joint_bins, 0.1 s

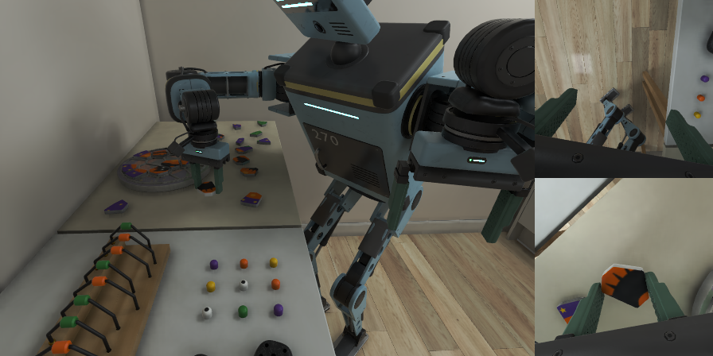R joints 122 39 -87 115 91 -92 49, 458 -146 59, 0 0 -100, 46 -89 0, 51. L joints 122 73 -59 121 -73 115 -90, 392 363 201, 0 0 -100, 61 -79 0, 110. Torso joints 324. Base. Camera 773 445 439, -58 -66 -48, -76 65 1

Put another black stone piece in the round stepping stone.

128 142 130 129 129 126 155 97 128 128 128 128 128 128 127 255 128 128 128 128
